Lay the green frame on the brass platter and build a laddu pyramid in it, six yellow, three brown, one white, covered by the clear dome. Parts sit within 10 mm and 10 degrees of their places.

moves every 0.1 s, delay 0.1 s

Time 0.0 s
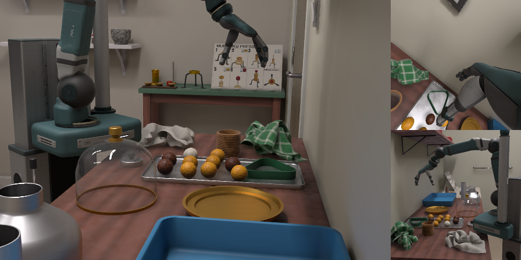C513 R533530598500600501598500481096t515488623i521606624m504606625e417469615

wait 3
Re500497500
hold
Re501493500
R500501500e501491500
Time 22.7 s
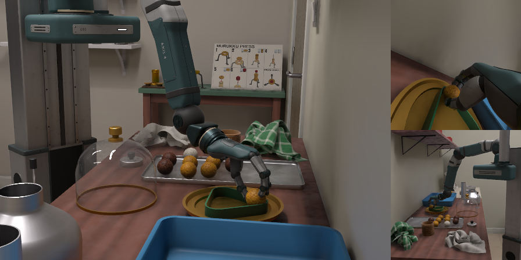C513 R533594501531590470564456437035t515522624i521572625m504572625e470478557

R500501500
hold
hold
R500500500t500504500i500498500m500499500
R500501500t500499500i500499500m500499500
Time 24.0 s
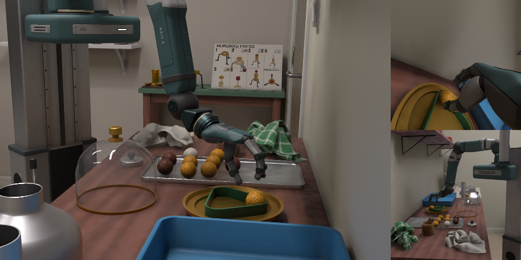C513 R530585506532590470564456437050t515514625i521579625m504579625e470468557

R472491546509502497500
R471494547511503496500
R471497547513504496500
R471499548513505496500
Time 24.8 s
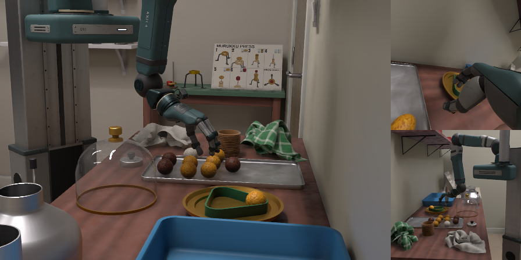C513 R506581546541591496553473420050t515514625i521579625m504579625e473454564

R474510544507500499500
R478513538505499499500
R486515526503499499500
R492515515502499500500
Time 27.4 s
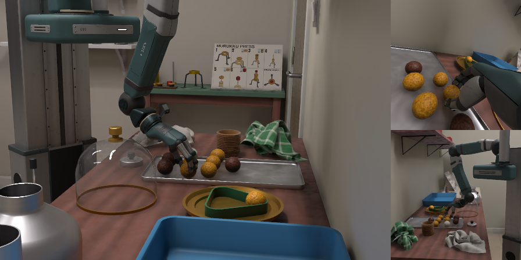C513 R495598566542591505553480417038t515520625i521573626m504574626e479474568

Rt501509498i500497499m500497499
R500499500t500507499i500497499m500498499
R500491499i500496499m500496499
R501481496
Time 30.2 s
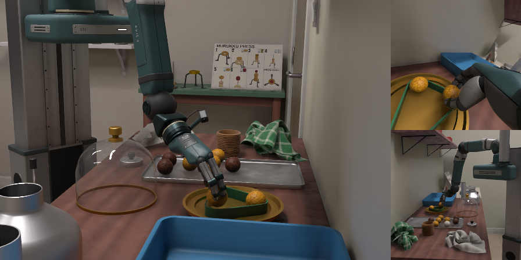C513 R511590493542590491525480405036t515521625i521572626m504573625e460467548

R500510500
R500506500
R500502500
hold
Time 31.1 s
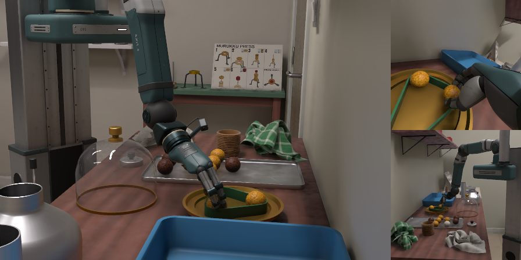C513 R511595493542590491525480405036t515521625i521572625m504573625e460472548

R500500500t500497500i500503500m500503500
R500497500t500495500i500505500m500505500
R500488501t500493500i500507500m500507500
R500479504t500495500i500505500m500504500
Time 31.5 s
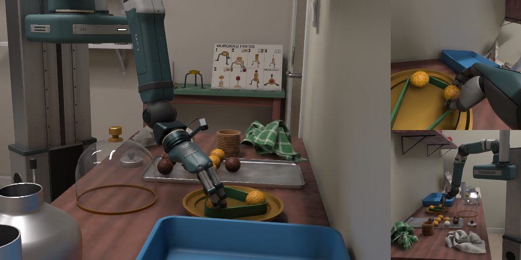C513 R511594493542590491525480405044t515517625i521576626m504577625e460472548

R500474516500498500500t500498500i500502500m500501500
R499474531498495501500
R499479545496491503500
R499485553494488504500
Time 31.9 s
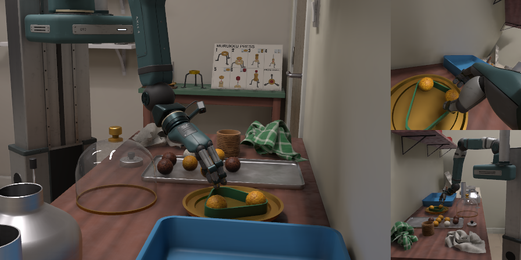C513 R510584501541591491529478407050t515514625i521580626m504580625e461461550

R500490557492486504500
R500493557490485505500
R500496555489484505500
R500499553489484505500
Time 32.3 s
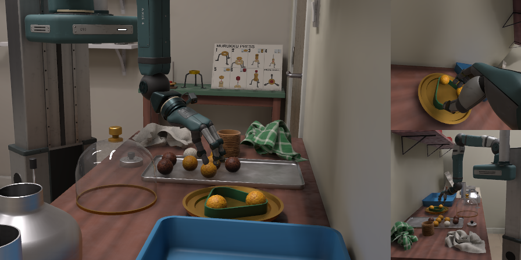C513 R510580523537592488548470418050t515514625i521579626m504579625e466453556

R500501552490485504500
R500502552490484504500
R500504554490484503500
R500505555490484502500
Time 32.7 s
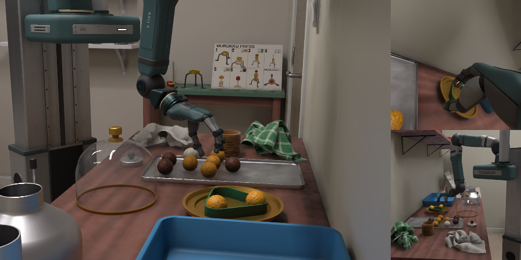C513 R509580544535592482567462436050t515514625i521579626m504579625e473454564

R499509554492485502500
R499512549495487501500
R500514534498491500500
R501514519499495500500
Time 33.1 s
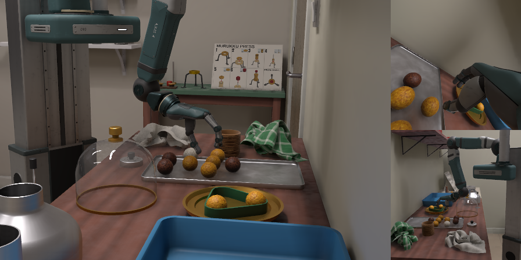C513 R508584564537591480579458455050t515514625i521579626m504579625e481461573

R501510508
hold
hold
hold
R500509500
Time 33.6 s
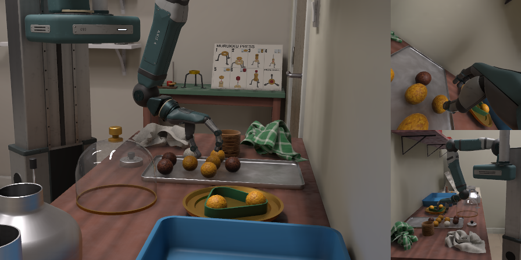C513 R509587567537591480580458457050t515514625i521579626m504579625e484466576

R500518499
R500524500
R500523500
R500518500
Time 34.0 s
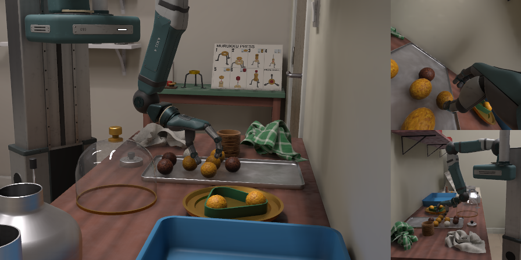C513 R509593567537591480580458457050t515514625i521579626m504579625e484472576

R500511500
R499505500
hold
hold
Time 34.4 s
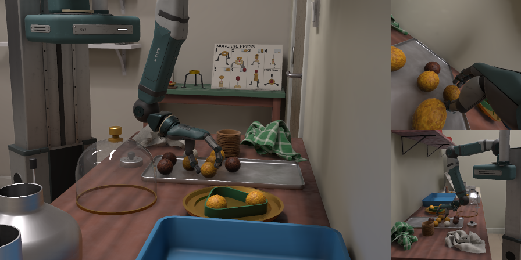C513 R509598567537591480580458457050t515514625i521579626m504579625e484477576

hold
Rt500506500i500495500m501495500
hold
Rt500506500i500495500m500495500
Rt500505500i500494500m500495500
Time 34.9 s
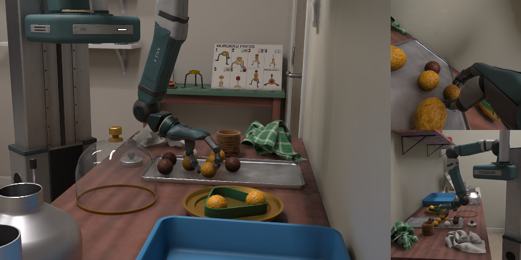C513 R508598567537591480580458457041t515519625i521575626m504575625e484477576

Rt500505500i500494500m500495500
Rt500501500i500499500m500499500
R500500500t501505499i500498499m500499499
Rt501509498i500496499m500498499
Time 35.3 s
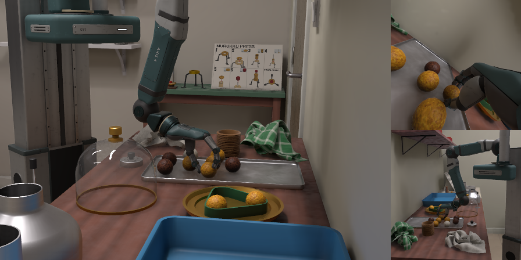C513 R508598567537591480580458457038t515520625i521573626m504573626e484477576

R500495500i500495499
R500486499t500509498i500494499m500496499
R502478491500502500500
R505474478500504500500
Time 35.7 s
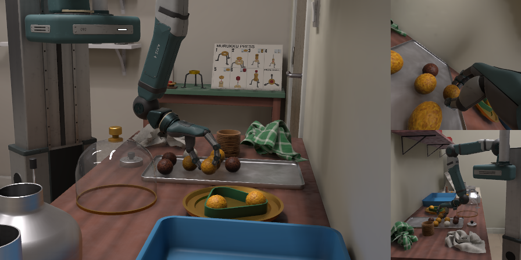C513 R509595567537591480580458457035t515522624i521572625m504573625e484475576

R507475465500507500500
R509479455500508500500
R510484450500509500500
R510487448499509500500
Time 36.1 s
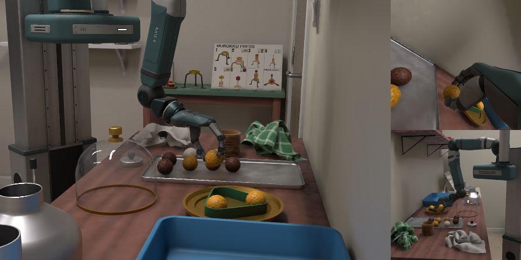C513 R512586552535591477575458449035t515522624i521572625m504572625e480463570

R509490448499508500500
R510492447499508499500
R510494446499507499500
R509497446499507500500
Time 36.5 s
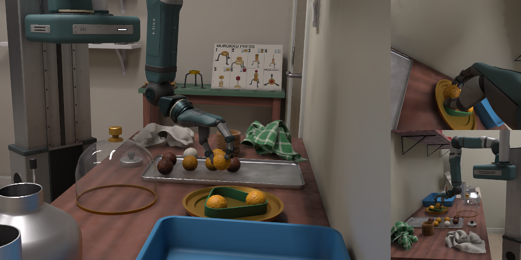C513 R516582531533590472569457442035t515522624i521572625m504572625e474459563

R509499447500507500500
R509501447500506500500
R509503450499505500500
R508508456499505500500
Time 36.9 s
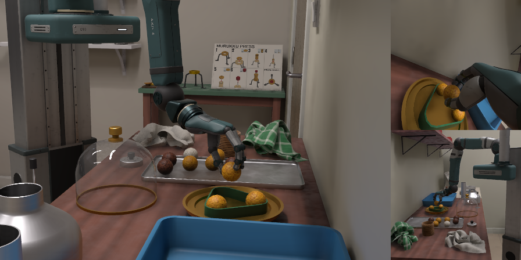C513 R520582509530590469563457436035t515522624i521572625m504572625e469461557

R505512468
R502515483
R500512494
hold
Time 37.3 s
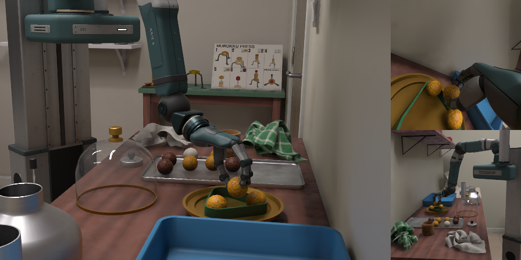C513 R522587498529590468561457434035t515522624i521572625m504572625e466468553

R500501500
hold
hold
R499506500
R499512500
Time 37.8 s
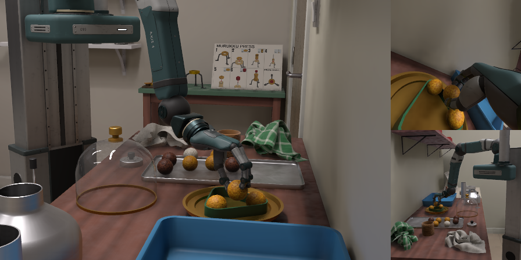C513 R522588497529590468561456434035t515522624i521572625m504572625e466470553

R499515500
R500513500
R500510500500500499500
R499507500
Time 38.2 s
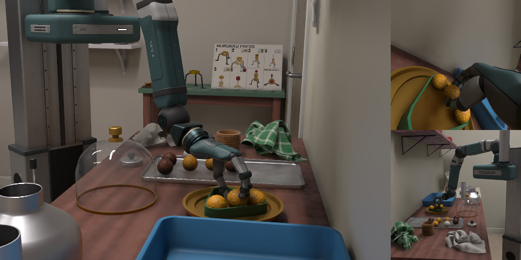C513 R522593497529590468561456434035t515522624i521572625m504572625e466475553

hold
hold
hold
R500501500t500504500i500497500m500498500
Rt500499500i500499500m500499500
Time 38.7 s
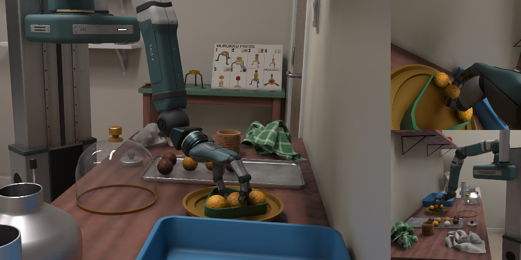C513 R522595497530590467560456434035t515522624i521572625m504572625e466477553

R500500500t500498500i500502500m500502500
R500496500t500496500i500505500m500505500
R500488501t500494500i500508500m500508500
R500480503i500506500m500505500
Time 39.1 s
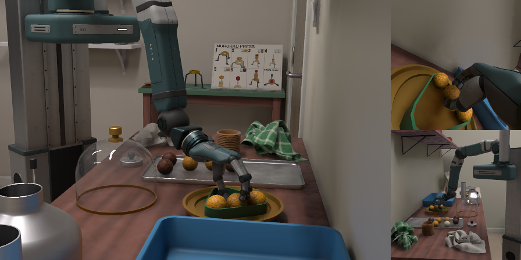C513 R522594497530590467560456434042t515518625i521575626m504576625e466477553

R498475515500498502500t500497500
R497475530500495504500
R496479542498491508500
R496485548497489511500
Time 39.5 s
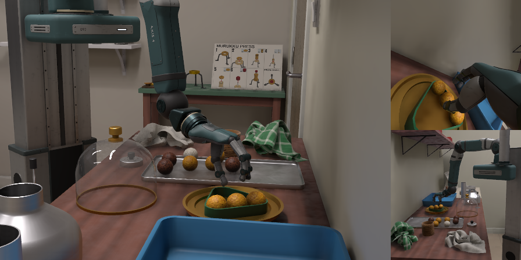C513 R521584505528591468565458437050t515514625i521579626m504579625e467466555

R497491546497487513500
R497494542497487513500
R498496538497487513500
R498497536496486513500
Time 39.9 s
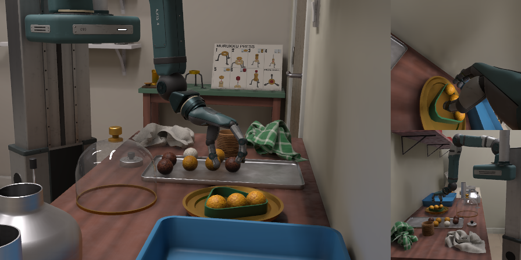C513 R519581521519593468580467450050t515514625i521579626m504579625e471455561

R499498533496486513500
R499498532496486513500
R499499531496486512500
R498500531496486512500
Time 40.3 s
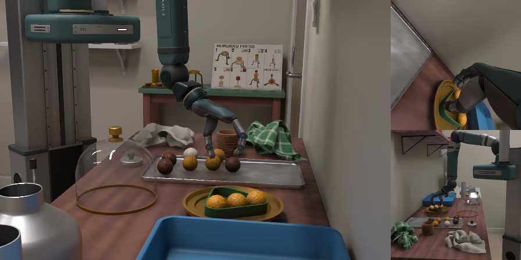C513 R518580537507593465594482471050t515514625i521579626m504579625e474448567

R498500530496485512500
R498500530496485511500
R497501530496485511500
R498501530497485511500
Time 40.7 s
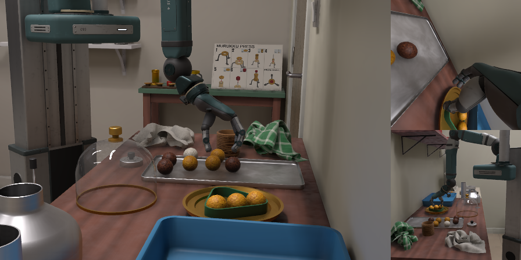C513 R517580547501592460599495490050t515514625i521579626m504579625e477444574

R498501531497484510500
R498502532496484509500
R497503533496484509500
R497503534497484509500
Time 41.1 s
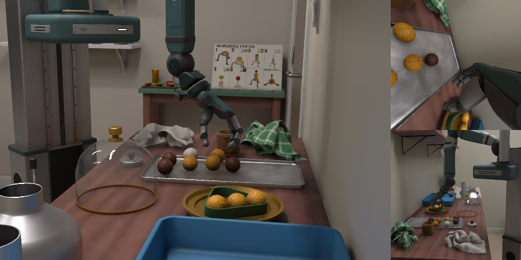C513 R515580561497589454598511515050t515514625i521579626m504579625e480441581

R496504536497483508500
R496505538497483507500
R496509540497484506500
R495512539498486505500
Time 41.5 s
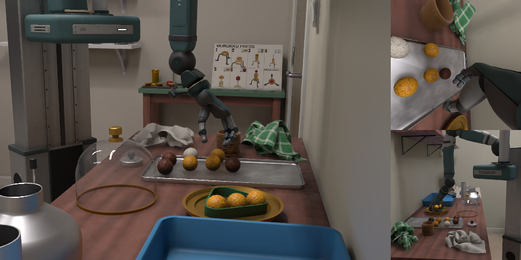C513 R514582575499586449590522536050t515514625i521579626m504579625e483440589

R496514529499490503500
R499512516500495501500
R500508506500498500500
hold
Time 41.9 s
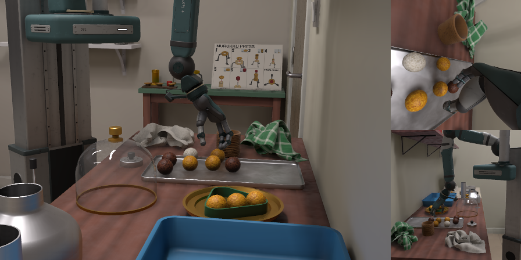C513 R513587585502585448584526547050t515514625i521579626m504579625e487444596

hold
R500500501
R500502501
R500509500
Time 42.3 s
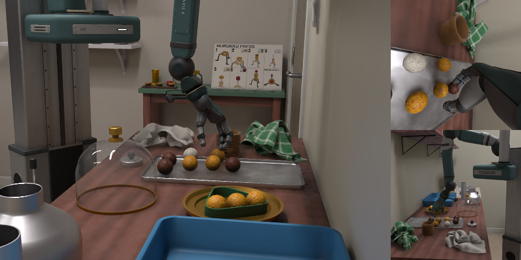C513 R513588585503585448584526547050t515514625i521579626m504579625e487445597

R500518500
R500523500
R500523500
R500517500
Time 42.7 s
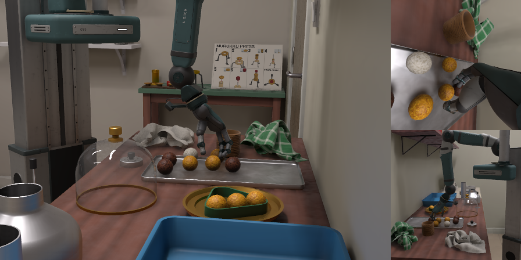C513 R513595585502585448584526547050t515514625i521579626m504579625e489451596

R500511500
hold
hold
hold
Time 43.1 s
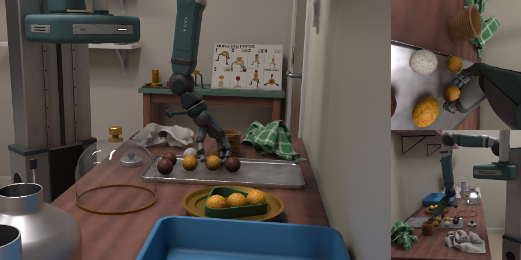C513 R513599585502585448584526547050t515514625i521579626m504579625e490457596

Rt500506500i500495500m500495500
hold
Rt500506500i500495500m500495500
Rt500505500i500494500m500495500
Rt500505500i500494500m500495500
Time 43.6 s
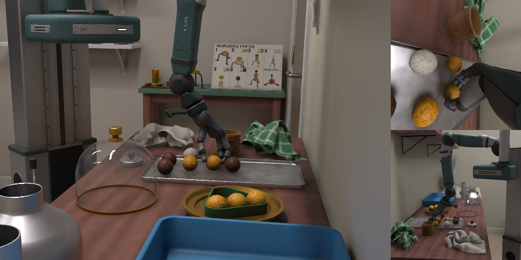C513 R513599585503585448584526547039t515520625i521574626m504574625e490456596

Rt501500500i500499500m500495500
Rt501504499i500498499m500499499
Rt501508498i500496499m500499499
R500495500t500510498i500495499
